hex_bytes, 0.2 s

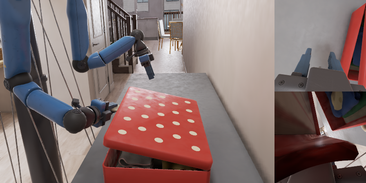R -116 380 922, 46 17 87, -26 96 -5, 14. L 62 358 1306, 31 95 -4, -11 0 -99, 44. Base. Camera 574, -1 32 95, 100 4 0

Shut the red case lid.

7FA8D180A83F80C77AE45800800800800800800885800800800
